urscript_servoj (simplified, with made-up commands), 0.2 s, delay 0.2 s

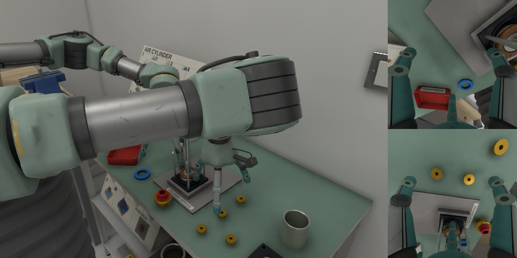R joints 95 32 -120 93 -110 76 62, 520 -202 55, 0 -4 -100, -92 40 -1, 142, tips 0 -82 147, 71 41 147, -68 39 148. L joints 84 10 -102 78 -123 93 -61, 532 17 54, 0 3 -100, -21 -98 -3, 142, tips 0 80 147, 71 -41 146, -71 -41 147. Torso joints 385. Base. Camera 81 -571 566, 60 63 -50, 71 -70 -3
right: servoj([1.6535, 0.5611, -2.0931, 1.6275, -1.9206, 1.3268, 1.0862])
right: rq_move(0)
right: set_thumb([0.000, -0.082, 0.147])
right: set_index([0.071, 0.041, 0.147])
right: set_middle([-0.068, 0.039, 0.148])
left: servoj([1.4595, 0.1744, -1.7782, 1.3630, -2.1381, 1.6201, -1.0587])
left: rq_move(0)
left: set_thumb([0.000, 0.080, 0.147])
left: set_index([0.071, -0.041, 0.146])
left: set_middle([-0.071, -0.041, 0.147])
set_torso([0.385])
set_base([0.000, 0.000, 0.0000])

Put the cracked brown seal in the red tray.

right: servoj([1.6724, 0.5687, -2.0910, 1.6403, -1.9140, 1.3390, 1.0808])
right: set_middle([-0.079, 0.045, 0.143])
left: servoj([1.4766, 0.1828, -1.7749, 1.3821, -2.1308, 1.6311, -1.0565])
left: set_thumb([0.000, 0.087, 0.145])
set_base([0.000, 0.000, 0.0002])
